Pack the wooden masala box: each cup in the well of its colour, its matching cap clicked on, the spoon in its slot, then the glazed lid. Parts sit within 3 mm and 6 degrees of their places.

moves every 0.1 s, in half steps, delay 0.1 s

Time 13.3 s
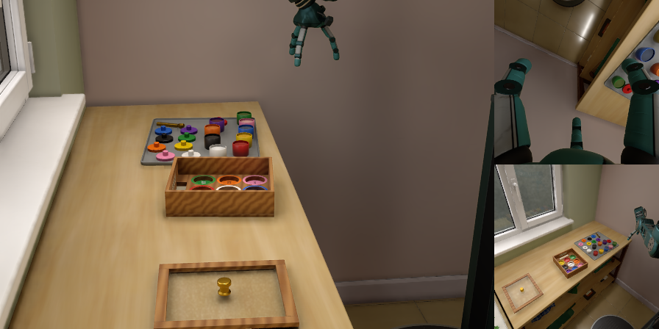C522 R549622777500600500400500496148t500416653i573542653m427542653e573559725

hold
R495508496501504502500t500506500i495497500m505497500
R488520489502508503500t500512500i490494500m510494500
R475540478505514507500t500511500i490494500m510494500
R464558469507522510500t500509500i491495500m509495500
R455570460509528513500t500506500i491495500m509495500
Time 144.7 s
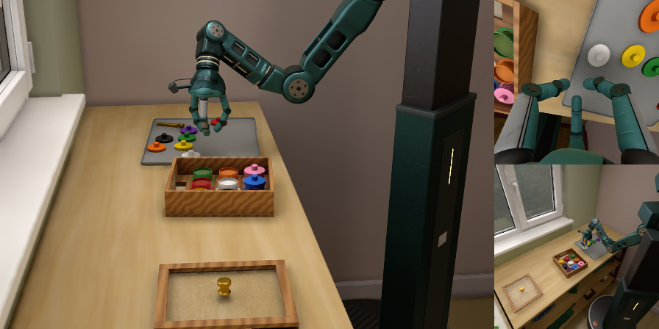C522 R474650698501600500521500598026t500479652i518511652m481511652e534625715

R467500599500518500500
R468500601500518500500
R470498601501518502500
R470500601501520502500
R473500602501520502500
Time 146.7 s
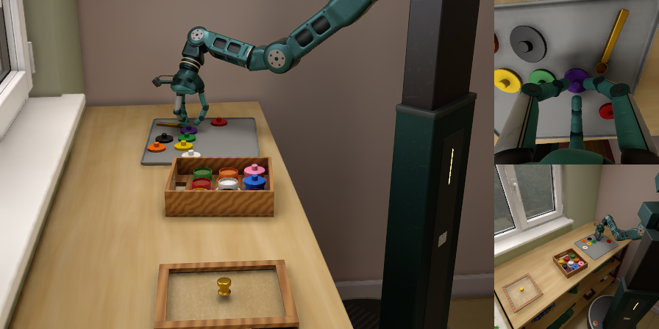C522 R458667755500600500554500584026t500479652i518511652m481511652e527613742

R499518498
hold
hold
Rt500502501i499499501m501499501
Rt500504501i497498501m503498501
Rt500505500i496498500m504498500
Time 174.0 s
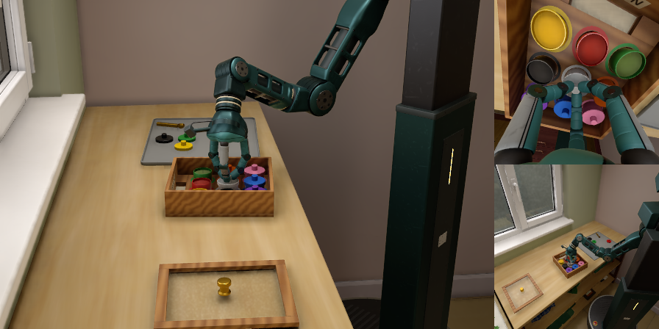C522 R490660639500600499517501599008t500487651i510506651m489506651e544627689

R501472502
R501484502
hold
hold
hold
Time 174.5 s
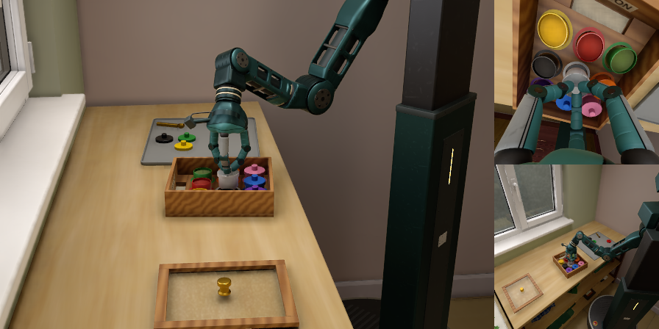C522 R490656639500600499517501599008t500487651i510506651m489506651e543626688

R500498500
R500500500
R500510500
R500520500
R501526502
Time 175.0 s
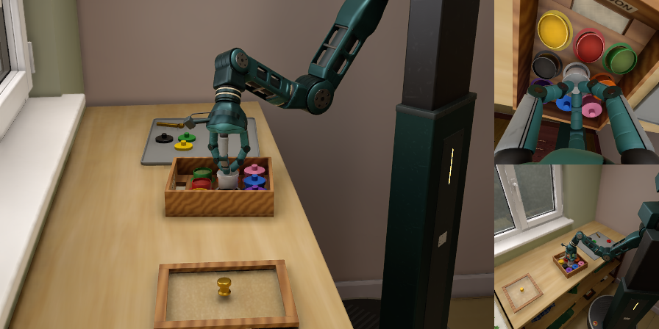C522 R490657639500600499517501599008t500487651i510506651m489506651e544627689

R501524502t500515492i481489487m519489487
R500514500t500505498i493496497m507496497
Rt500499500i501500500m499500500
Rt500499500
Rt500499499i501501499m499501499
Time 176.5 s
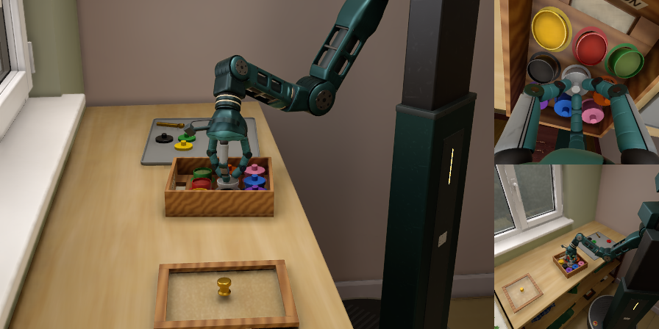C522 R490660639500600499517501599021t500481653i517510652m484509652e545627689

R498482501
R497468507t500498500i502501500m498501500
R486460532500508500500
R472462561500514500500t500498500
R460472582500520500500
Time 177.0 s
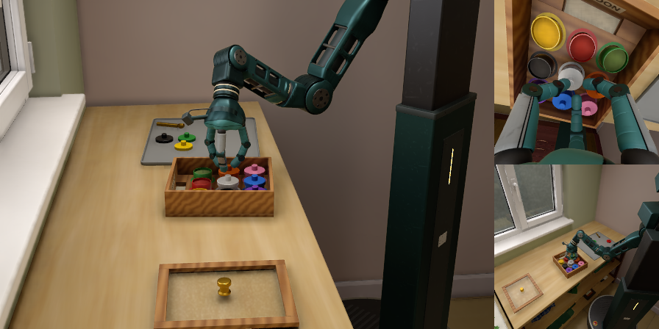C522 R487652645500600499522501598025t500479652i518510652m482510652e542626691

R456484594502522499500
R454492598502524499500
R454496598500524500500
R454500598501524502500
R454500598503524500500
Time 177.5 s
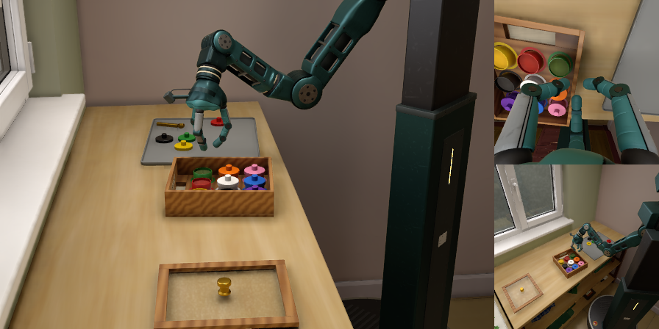C522 R474650670500600499542501591026t500478652i518511652m482511652e537626702

R454500598502522499500
R454500598500522500500
R454500598501524502500
R451500598503524500500
R454500598502524499500
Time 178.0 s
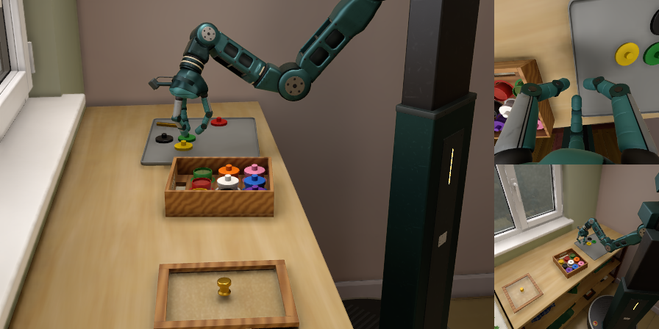C522 R461650696500600500561500580026t500478652i518511652m482511652e531622713

R454500598500524500500
R454502598501524502500
R452504599501524502500
R454512598501522502500
R456520594501522502500
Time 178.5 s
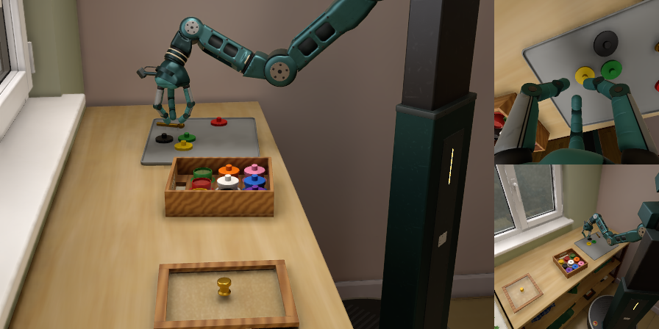C522 R449651722500600499576500565026t500478652i518511652m482511652e524615724

R461536583501520502500
R468548566501516502500
R481548540501510502500
R491540516
R498524501
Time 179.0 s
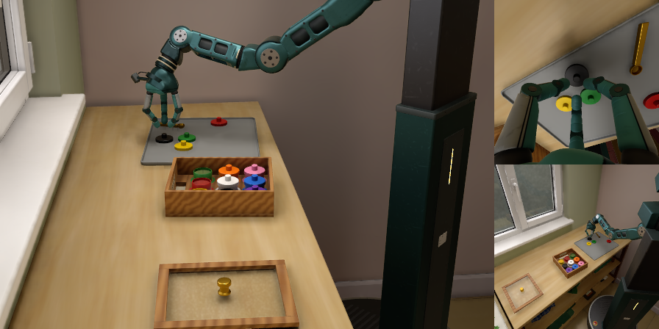C522 R442662737500600500584500555026t500478652i518511652m482511652e520610731

R500508497500500500500
hold
hold
R500510500
R500522500
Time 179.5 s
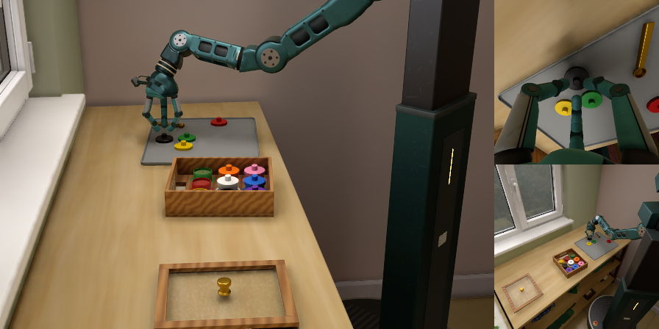C522 R442664737500600500584500555026t500478652i518511652m482511652e520610731

R499530498
R499526498
R500516500
hold
hold
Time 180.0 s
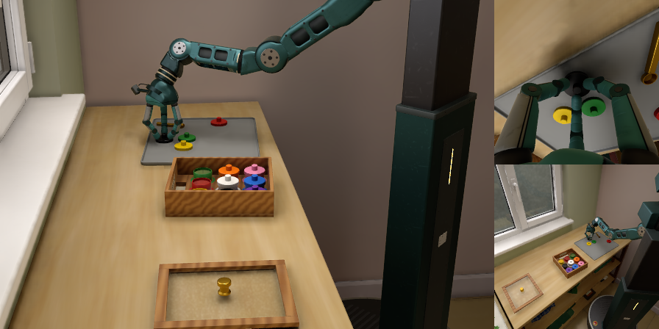C522 R441669737500600500584500555026t500478652i518511652m482511652e520610731

Rt500503500i498499500m502499500
Rt500505500i496498500m504498500
Rt500505500
Rt500505500i496498500m504497500
Rt500505500i496498500m504497500
Rt500505500i496498500m504497500
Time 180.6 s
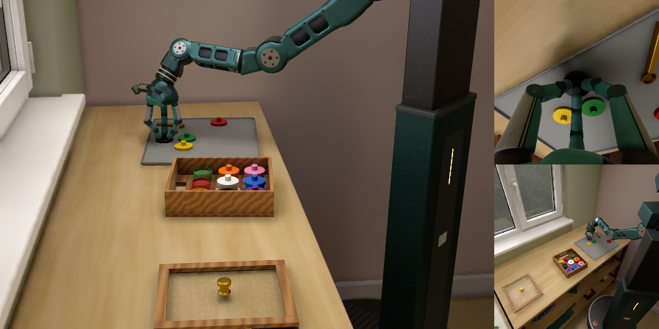C522 R442669737500600500584500555016t500485653i514508652m486508653e520610731

Rt500501500i496497500m505497500
Rt500501499i499499499m501499499
Rt500509496i489494494m510494494
Rt500517491i480488487m519489487
R499498498t500522487i474485481m526485481
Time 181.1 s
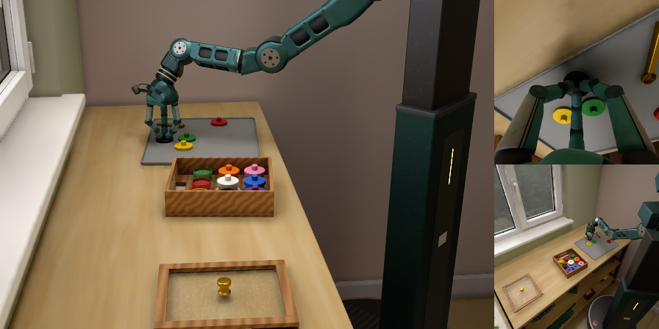C522 R441669737500600500584500555009t500488652i512507652m489506652e520610731

R499484498
R500466497
R505448489t500520488
R510438479502498499500
R517438459502494499500
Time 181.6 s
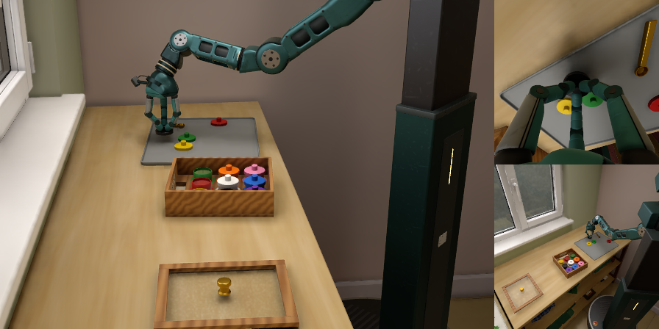C522 R442659735500600500583500555008t500488652i511507652m489506652e521611729

R524446440500492500500
R533458421500490500500
R538470410499488498500
R540482404499488498500
R539490402499488498500
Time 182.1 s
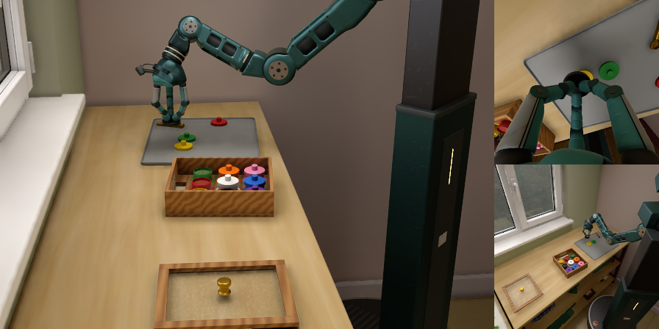C522 R451649714499600500578500563008t500488652i511507652m489506652e525617720

R541496401499488498500
R541500401500488500500
R541500401500488500500
R541500401500488500500
R541500401499486498500
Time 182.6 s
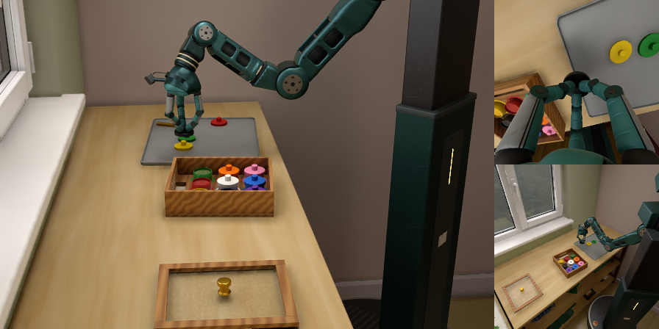C522 R462648688499600500570500571008t500488652i511507652m489506652e532623707

R541500401499486498500
R539500402499488498500
R541500401500488500500
R541500401500488500500
R541500401499488498500
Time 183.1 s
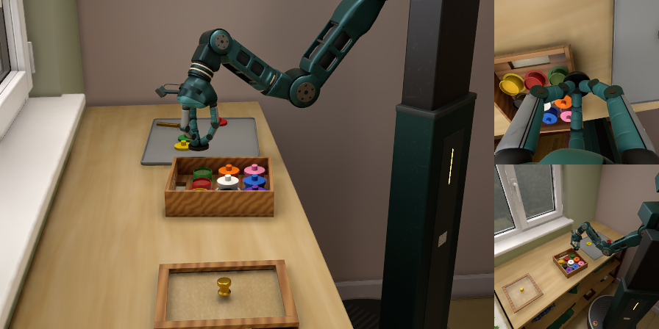C522 R473648661500600501561500579008t500488652i511507652m489506652e537624695

R539500402497488500500
R539502402498488501500
R541504401500488500500
R540506404500488500500
R538514408500488500500
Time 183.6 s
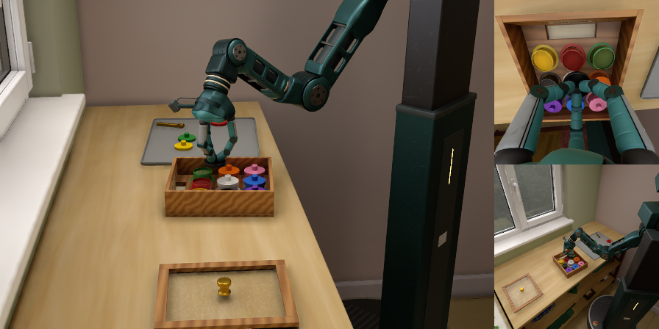C522 R484649635500600501552499585008t500488652i511507652m489506652e541623683

R533520418498488501500
R523526445
R512528472
R504518492499498498500
hold
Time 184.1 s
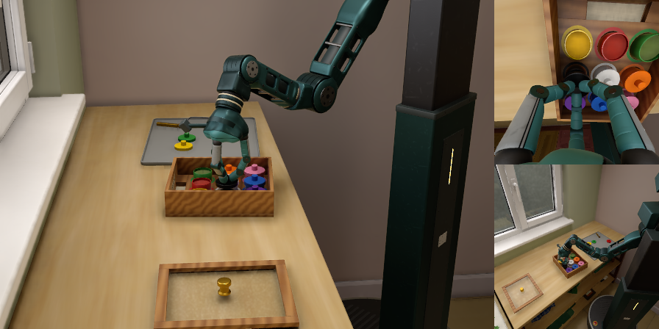C522 R490655622500600500547500588008t500488652i511507652m489506652e544622678

hold
R500500500
R500502500
R502512499
R500524497501500502500
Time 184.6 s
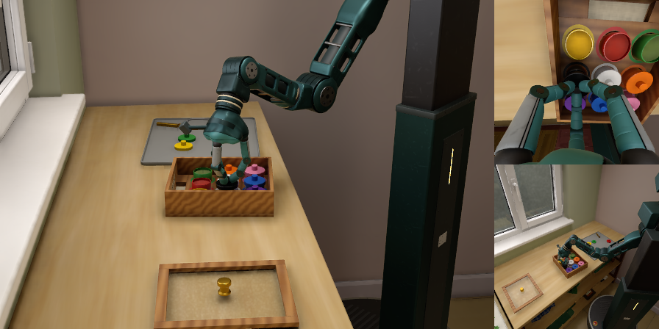C522 R490656622500600500547500588008t500488652i511507652m489506652e544622678

R499528498
R500526500
R500526500
R500526500
R501528502
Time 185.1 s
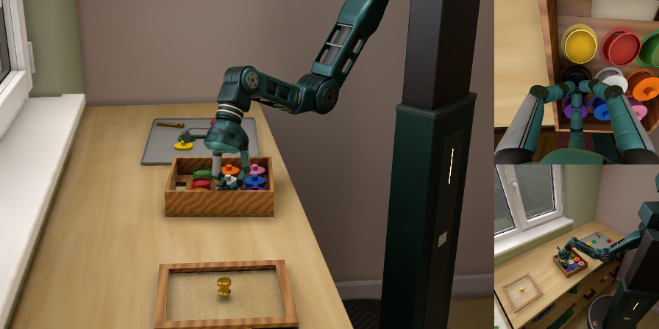C522 R489661622499600500547501588008t500488652i511507652m489506652e545623679

hold
R500516500
R500506500
R501490502
R501476502
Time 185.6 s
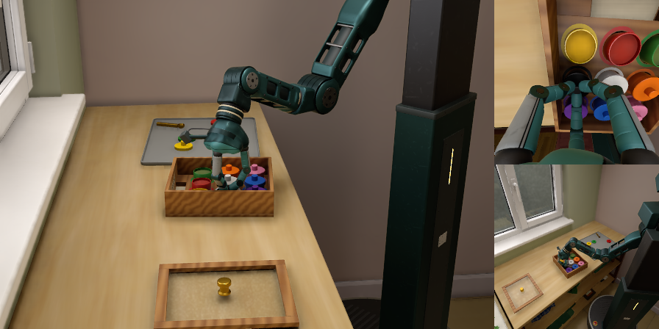C522 R490661622500600500547500588008t500488652i511507652m489506652e545623679

R500468500
R501472502
R500482500
hold
hold
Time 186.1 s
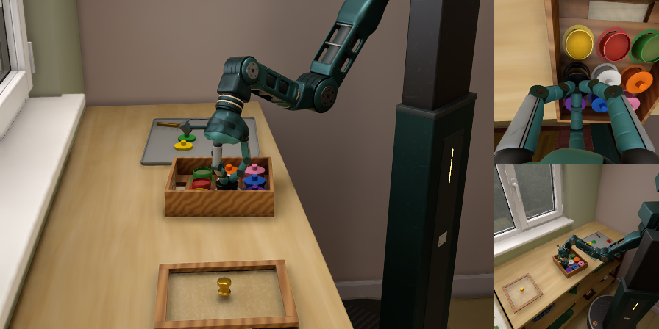C522 R489655622500600500547500588008t500488652i511507652m489506652e544622678

hold
hold
R501510502
R503522500
R501526502
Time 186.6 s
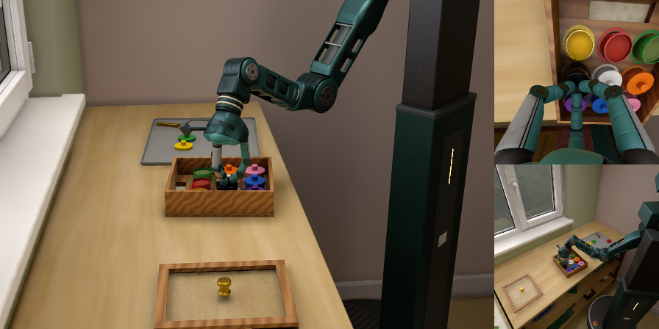C522 R490657622500600500547500588008t500488652i511507652m489506652e544622678

R500524500t500515491i481489487m519489487
R500514500t500505497i493496496m507496496
Rt500499500i501500500m499500500
Rt500499500
Rt500499500i501501500m499501500
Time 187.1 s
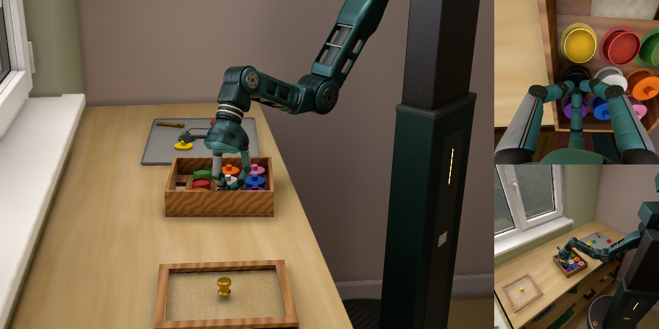C522 R490661622500600500547500588013t500486652i513508652m488507652e545623679

Rt500498500i501501500m499501500
Rt500496499i503502499m497502499
hold
Rt500498500i502501500m498501500
Rt500498501m498501501
hold
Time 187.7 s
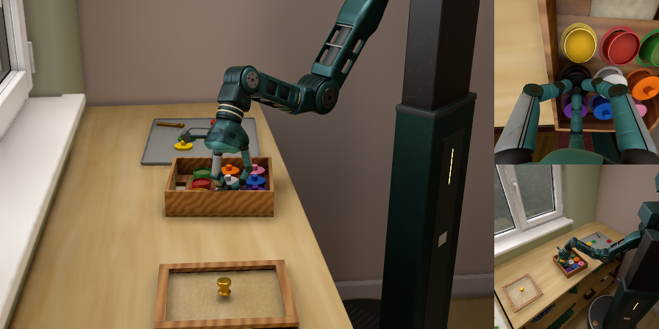C522 R490661622500600500547500588021t500481652i516509652m484509652e545623679

R500498500
R500496500
R500494500
hold
hold
R501496502
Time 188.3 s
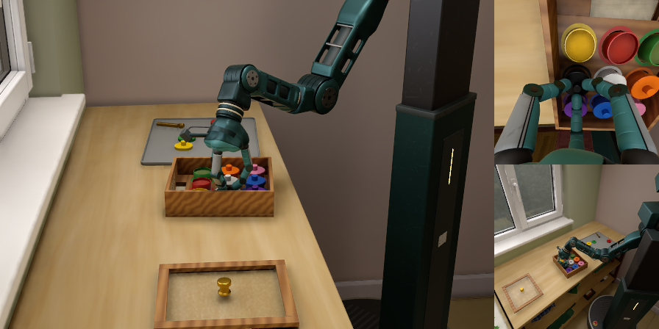C522 R490660622500600500547500588021t500481652i516509652m484509652e545623679

R499484506500502500500
R496472515t500498500i502501500m498501500
R489466540500506500500
R482466569500508500500t500498500m498501500
R477476589500512500500
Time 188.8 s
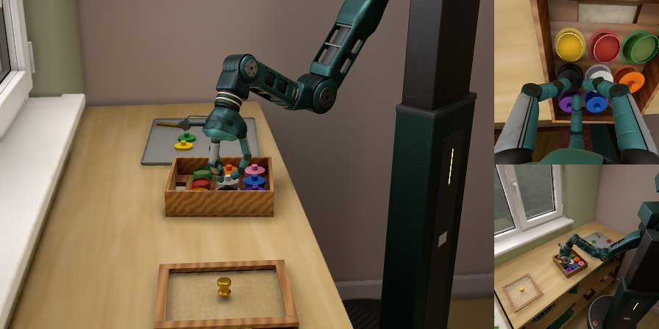C522 R487653630499600500550500586025t500479652i518510652m482510652e544624682

R475484600500514500500
R474492603500514500500
R473496604502512499500
R472498603502512499500
R472500603502514499500
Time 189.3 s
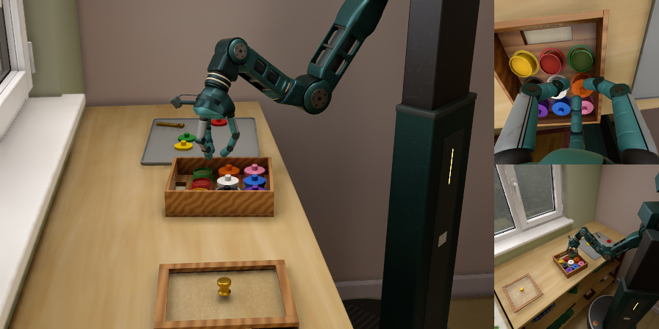C522 R480651657499600500560500580026t500478652i518511652m482511652e542628695

R473500604500514500500
R474500603500514500500
R474500603502514499500
R474500603502514499500
R472500603500514500500
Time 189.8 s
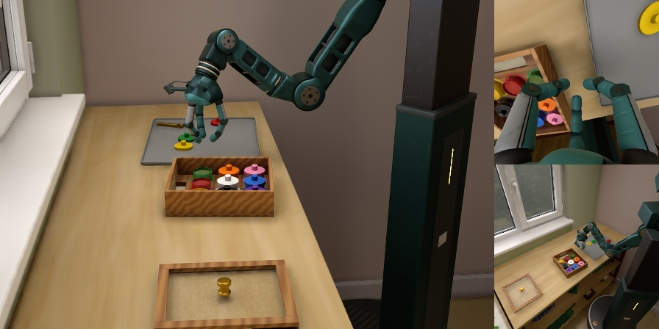C522 R473651685500600500570500571026t500478652i518511652m482511652e540628707

R472500603500514500500
R473500604500514500500
R473500604503512500500
R473502604503512500500
R473506602500514500500
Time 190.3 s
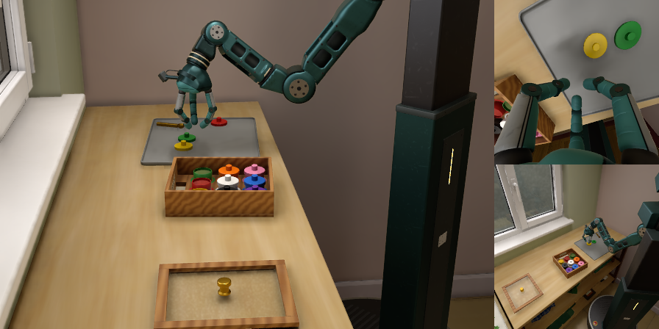C522 R465651712500600500578500562026t500478652i518511652m482511652e536626718

R473512602500514500500
R474518599500512500500
R477532586501512502500
R482546571501510502500
R489546544
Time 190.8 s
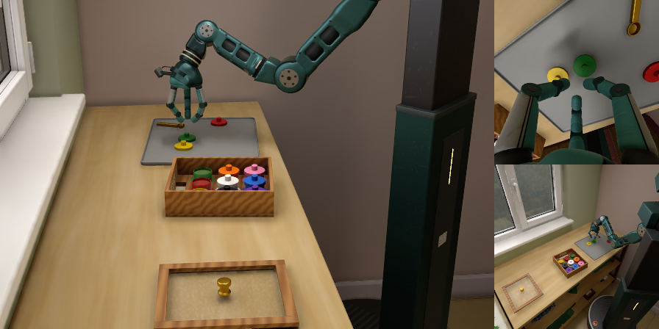C522 R459658736500600500585500553026t500478652i518511652m482511652e533623729

R495538518
R500522503
hold
R502500499500502500500
hold
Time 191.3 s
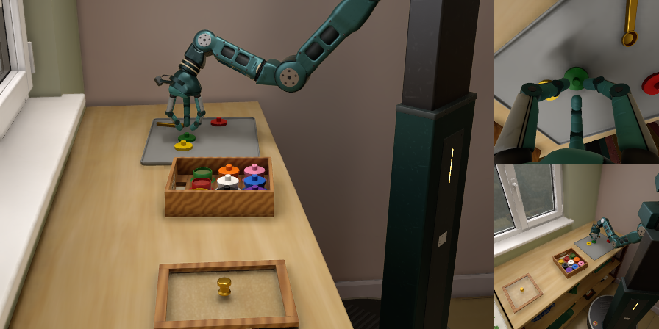C522 R458663739500600500585500552026t500478652i518511652m482511652e534623730

hold
R499512498
R499524498
R499530498
R499526498
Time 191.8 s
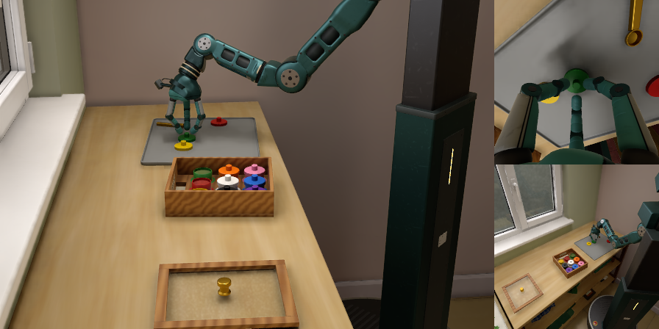C522 R458667738500600500586500552026t500478652i518511652m482511652e535624729

R499516498
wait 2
Rt500502500i498499500m502499500
Rt500505500i497498500m504498500
hold
Rt500505500i496498500m504498500
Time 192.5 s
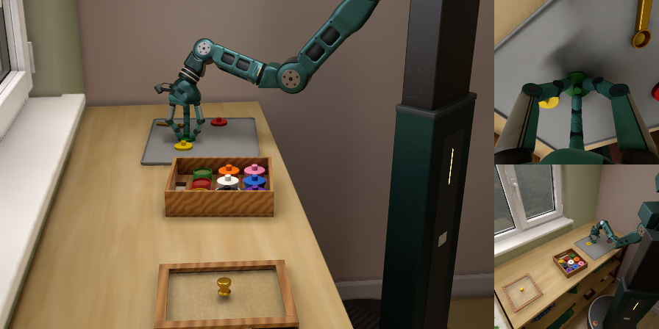C522 R458669738500600500585500552021t500482652i516509652m484509652e535624729

Rt500505500m504498500
Rt500505500i496498500m504498500
Rt500505500i501500500m504498500
Rt500499500m504498500
Rt500504498i494496497m505497497
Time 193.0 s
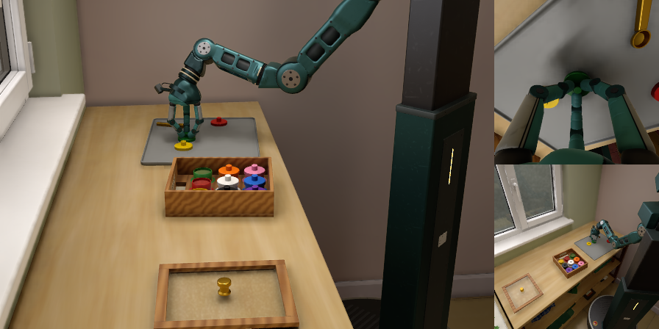C522 R458669738500600500586500552012t500488653i515508653m488507653e535624729

Rt500512493i483490491m515491490
Rt500519489i476486485m521488485
hold
R500498500t500518490m520488485
R500484500i477487485m521488485
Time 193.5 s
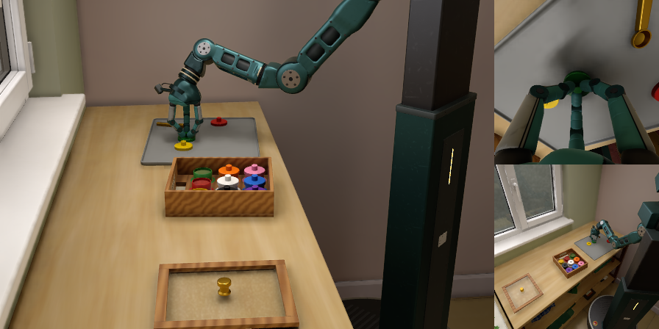C522 R458669738500600500586500552008t500489652i513507652m490506651e535624729

R502468499
R501448494500498500500t500519489i476486484m521487485
R502436486500496500500m522487484
R503432473500492500500i475485483
R507438461500488500500t500520488m522487483
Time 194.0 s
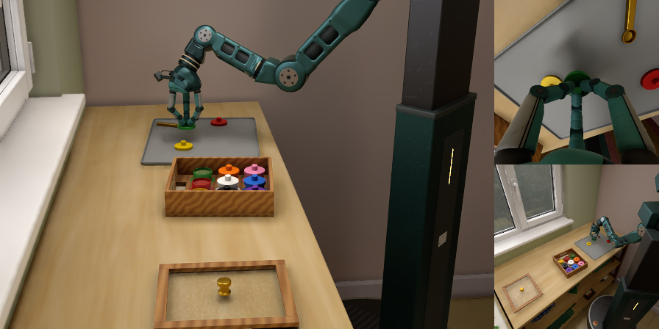C522 R458656735500600500584500554008t500489652i513507652m490506651e533622729

R512444440502480499500
R516452421500476497500
R516464408499472498500
R516478401500470500500
R518490397500468500500
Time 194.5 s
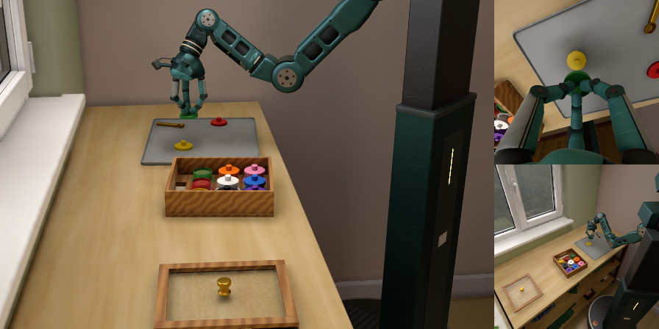C522 R462645714500600501570500572008t500489651i513507652m491505651e530622721

R520496396499468498500
R520498396499468498500i475484482m522486483
R518500397499468498500i475484482m522486484
R518500397498468501500i475484482m522486484
R520500399498470501500i475484482m522486484
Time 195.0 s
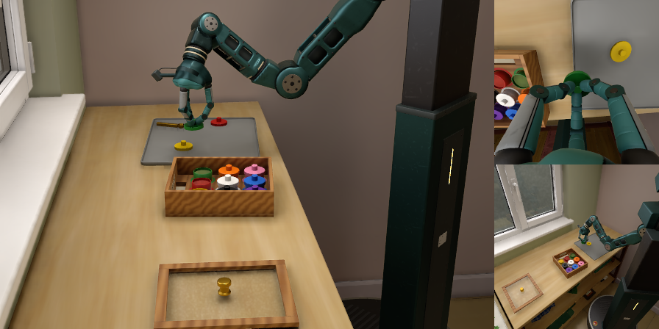C522 R468644687500600500545500589008t500489652i513507652m491505651e531622708

R520500399500470500500i475484482m522486484
R518500397499468498500i475484482m522486484
R518504400499470498500i475484482m522486484
R516512408498472501500i475484482m522486484
R512530433498480501500i475484482m521486484
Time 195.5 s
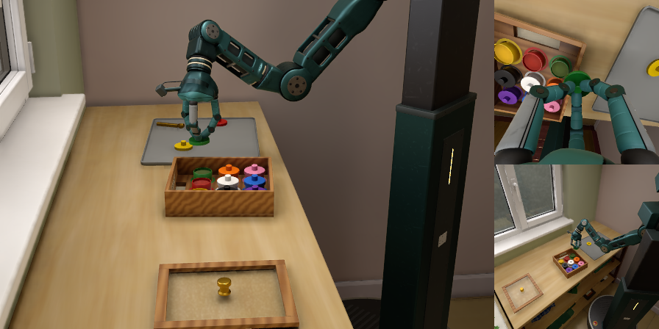C522 R473645660500600501519499598008t500489652i513507652m491505651e531620696

R507544461498488501500i475484482m521486484
R504548485i475484482m521486484
R503540498500498500500i475484482m521486484
R501522502i475483482m521486484
Ri475483482m521486484
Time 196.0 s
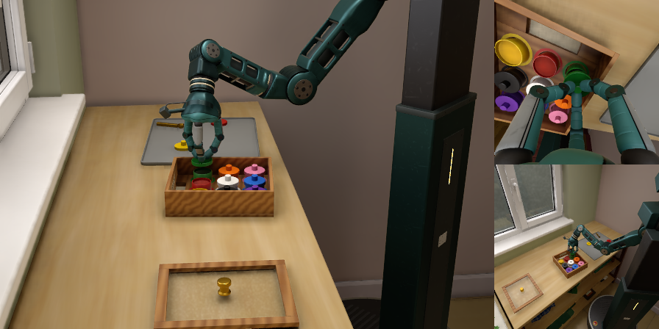C522 R474655655500600501513499599008t500489652i513507652m490505651e534622694

Ri475483482m521486484
Ri476483482m521486484
R500502500i476483482m521486484
R502512499498500501500i476483482m521486484
R502524496i476483482m521486484
R502528496498500501500i476483482m521486484
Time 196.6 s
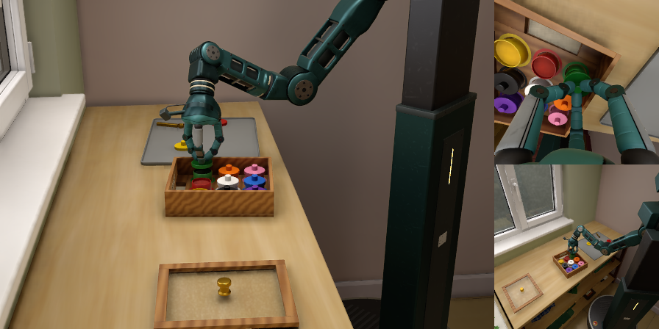C522 R474657655499600500513500599008t500489651i513507652m490505651e535623695

R502526499i476483481m521485484
R500526500i476483481m521485484
R500526500t500519489i476483482m521485484
R501528502i476483482m521485484
R500526500i475485483m523487483
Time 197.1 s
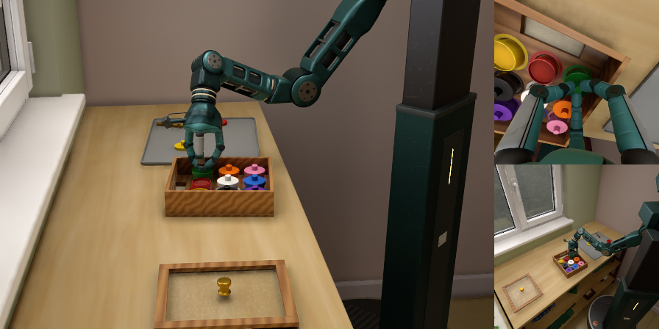C522 R474661654498600499513502599008t500489651i513507651m490506651e536623695

R500516500
R500506500
R500490500
R500476500
R500468500
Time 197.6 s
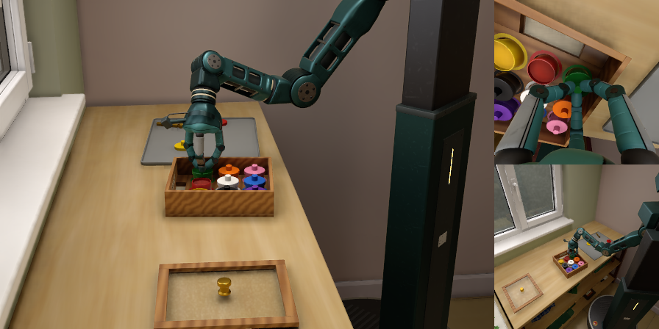C522 R474660654499600499514501599008t500489651i513507651m491505651e535623695

R501472502
R501482502
hold
hold
hold
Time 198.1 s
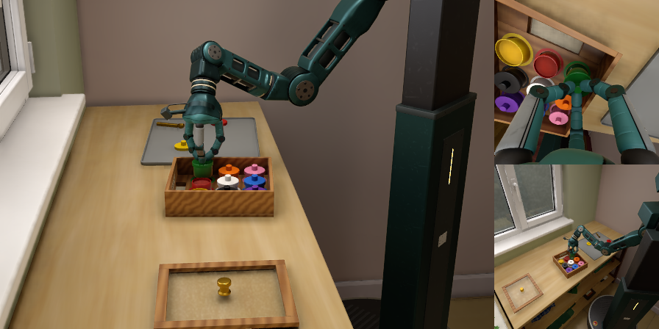C522 R474655655499600499513501599008t500489651i513507651m491505651e534622695

hold
R500510500
R500520497
R500526497
R499524498t500515492i480488488m518490488
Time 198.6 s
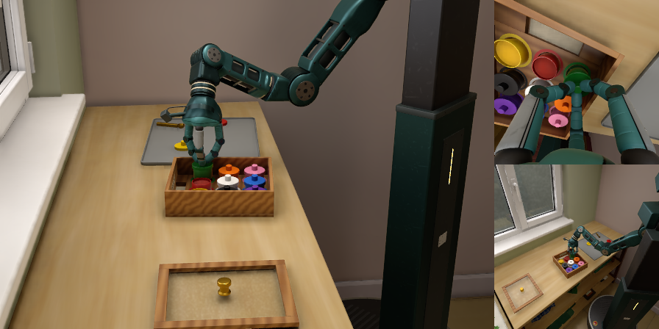C522 R474658654499600499513501599008t500489651i513507651m491505651e535623695

R500514500t500505498i493496497m506496497
Rt500499500i501500500m499500500
Rt500499500
Rt500499499i501501499m499501499
Rt500498499i501501499m499501499
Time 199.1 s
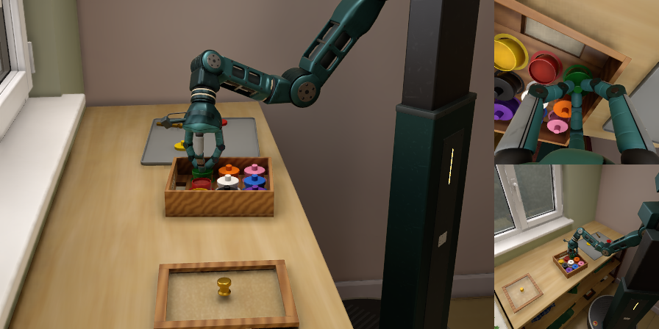C522 R474661654499600499513501599013t500486652i515509652m489507652e536623695

Rt500497500i502501500m497501500
Ri502501500m498501500
Rt500498500i501500500m498501500
R500498500t500498500m498501500
R500496500t500498500m497501501
